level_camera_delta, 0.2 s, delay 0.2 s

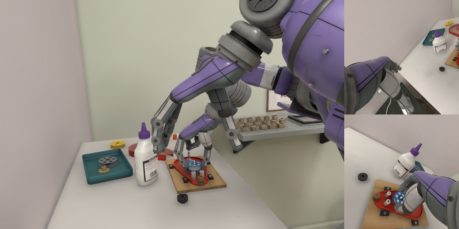R 45 316 738, 0 100 0, -98 0 22, 34, tips 15 22 124, 24 70 125, 6 71 125, -10 42 56. L 34 153 435, 0 100 0, 98 0 -20, 96, tips 15 12 123, 21 -106 124, 4 -106 125, -13 -107 122. Base. Camera 1261, -1 23 97, 100 5 0

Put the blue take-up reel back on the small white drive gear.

R497501501500500500485t501515497i499494499m500493498r500500500 L500500500 B500500500
